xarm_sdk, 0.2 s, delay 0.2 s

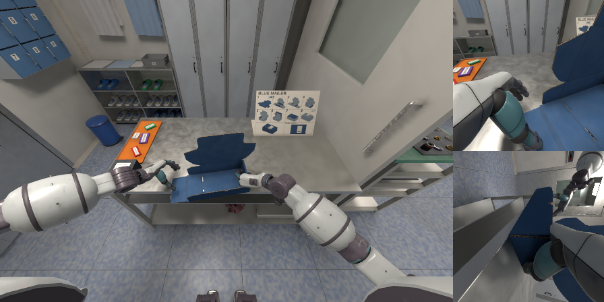R 591 -102 830, 80 6 -60, -7 100 1, 4, tips 21 49 152, 29 72 154, 6 74 154. L 555 272 856, 5 -50 -87, -100 -7 -1, 100, tips 21 2 153, 30 -118 154, 6 -118 155. Base. Head 0 48. Camera 125 1 1533, 67 0 -74, 0 -100 0
right.set_servo_cartesian([591.3, -101.7, 829.7, 179.1, 53.2, -176.7])
right.set_gripper_position(25)
right.move_thumb(20.8, 49.2, 152.1)
right.move_index(29.4, 72.0, 153.7)
right.move_middle(6.2, 74.2, 154.0)
left.set_servo_cartesian([555.1, 271.5, 856.1, -179.3, -29.8, -86.2])
left.set_gripper_position(714)
left.move_thumb(21.5, 2.3, 153.4)
left.move_index(29.7, -118.1, 154.4)
left.move_middle(5.7, -118.2, 154.6)
base.move(0.0, 0.0, 0.0)
head.move(0.0, 47.8)

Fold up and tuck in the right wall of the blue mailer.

right.set_servo_cartesian([590.2, -102.1, 819.5, 178.9, 56.6, -176.1])
right.set_gripper_position(0)
right.move_thumb(26.4, 82.2, 136.4)
right.move_index(29.0, 51.2, 145.0)
right.move_middle(6.7, 63.0, 149.1)
left.set_servo_cartesian([556.5, 231.6, 845.3, -179.5, -29.8, -86.2])
left.set_gripper_position(710)
left.move_thumb(21.7, 2.2, 153.4)
left.move_index(29.7, -117.9, 154.1)
left.move_middle(5.5, -118.6, 154.7)
base.move(0.0, -0.1, 0.0)
